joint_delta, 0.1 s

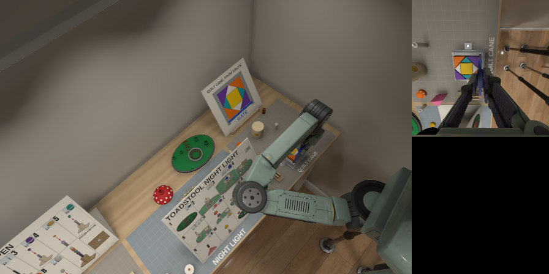R joints -39 100 68 135 67 98 -3, 495 -161 124, 0 0 -100, -99 12 0, 11. Torso joints 614. Base. Camera 392 419 1119, 40 -33 -86, -76 -63 -11

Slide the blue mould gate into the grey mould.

R497492517510517491499495 B500500500
